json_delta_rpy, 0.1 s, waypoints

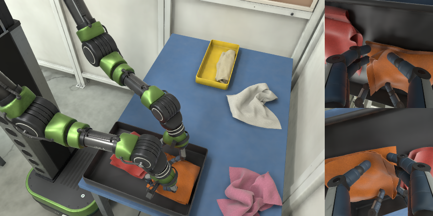R 632 -147 31, -18 12 -98, -98 9 20, 29, tips 0 -24 146, 12 22 147, -12 22 147. L 618 -37 30, -19 -20 -96, 98 1 -20, 30, tips 0 24 145, 12 -23 146, -12 -23 146. Base. Camera 790 -508 892, -25 61 -75, 93 38 0

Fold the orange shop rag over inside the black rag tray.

{"right": {"position": {"x": -4.9, "y": -0.1, "z": 0.1}, "rotation": {"roll": 0.0, "pitch": 1.6, "yaw": 0.0}, "grip": 0.42, "thumb": {"thumb_x": 0.0, "thumb_y": -12.8, "thumb_z": -0.1}, "index": {"index_x": 0.0, "index_y": 12.3, "index_z": -0.1}, "middle": {"middle_x": 0.0, "middle_y": 12.3, "middle_z": -0.1}}, "left": {"position": {"x": -4.0, "y": -0.9, "z": 1.1}, "rotation": {"roll": 0.4, "pitch": 1.4, "yaw": 0.0}, "grip": 0.43, "thumb": {"thumb_x": 0.0, "thumb_y": 14.1, "thumb_z": 0.0}, "index": {"index_x": 0.0, "index_y": -10.6, "index_z": -0.2}, "middle": {"middle_x": 0.0, "middle_y": -11.3, "middle_z": -0.1}}, "base": {"forward": -0.1, "left": 0.3, "turn_left": 0.0}}
